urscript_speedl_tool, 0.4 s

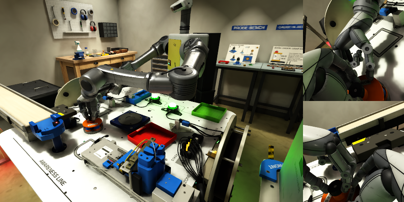R -309 393 709, 33 61 -72, -91 1 -41, 17, tips 15 27 134, 17 74 135, 7 47 80, -11 43 71. L -296 378 675, 0 100 -1, 72 -1 -69, 23, tips 15 -31 133, 26 -71 135, 6 -69 133, -11 -45 61. Base. Camera 450, 0 40 92, 100 0 0

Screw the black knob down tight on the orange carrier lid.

speedl(in_tool([-0.001, 0.001, 0.000, 0.00, 0.00, 0.00]), a=5) # right
rq_move(199) # right
set_thumb([0.000, 0.000, 0.000]) # right
set_index([0.000, 0.000, 0.000]) # right
set_middle([0.000, 0.000, 0.000]) # right
set_ring([0.000, 0.000, 0.000]) # right
speedl(in_tool([-0.001, -0.002, 0.001, 0.01, 0.00, 1.32]), a=5) # left
rq_move(240) # left
set_thumb([-0.002, 0.005, 0.002]) # left
set_index([0.000, 0.000, 0.000]) # left
set_middle([-0.001, -0.003, 0.000]) # left
set_ring([0.000, 0.000, 0.000]) # left
set_base([0.000, 0.000, 0.000])
